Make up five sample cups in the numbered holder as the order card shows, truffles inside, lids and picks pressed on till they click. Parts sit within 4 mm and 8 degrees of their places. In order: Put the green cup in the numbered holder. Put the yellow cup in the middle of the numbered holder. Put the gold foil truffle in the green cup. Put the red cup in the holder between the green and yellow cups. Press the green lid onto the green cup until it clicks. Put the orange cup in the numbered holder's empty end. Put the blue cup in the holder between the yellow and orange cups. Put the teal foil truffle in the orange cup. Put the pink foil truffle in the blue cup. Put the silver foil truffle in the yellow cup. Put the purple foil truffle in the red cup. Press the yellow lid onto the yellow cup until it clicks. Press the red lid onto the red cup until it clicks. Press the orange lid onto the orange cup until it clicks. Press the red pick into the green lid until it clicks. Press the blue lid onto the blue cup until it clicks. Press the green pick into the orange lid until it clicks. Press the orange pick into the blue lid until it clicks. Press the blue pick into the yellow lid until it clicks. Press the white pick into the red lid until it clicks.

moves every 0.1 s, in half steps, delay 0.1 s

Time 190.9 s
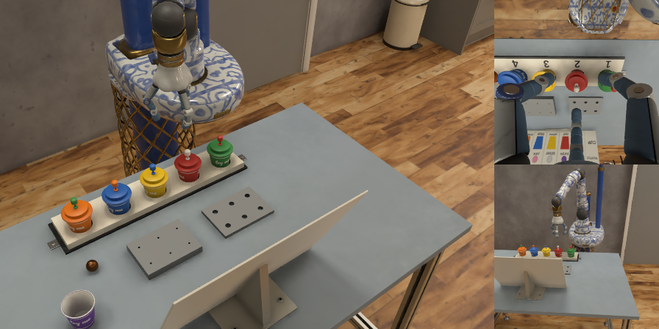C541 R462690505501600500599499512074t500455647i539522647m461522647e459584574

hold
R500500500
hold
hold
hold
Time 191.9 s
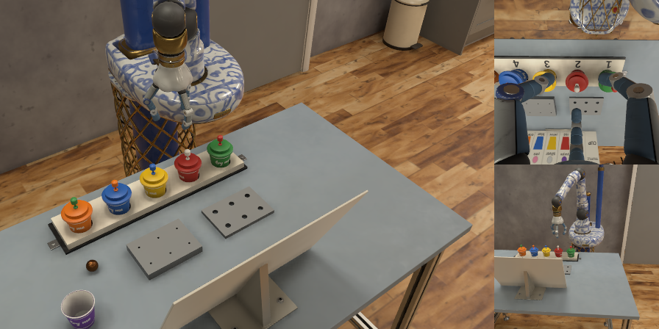C541 R462690505500600500599500512074t500455647i539522647m461522647e459584574

done
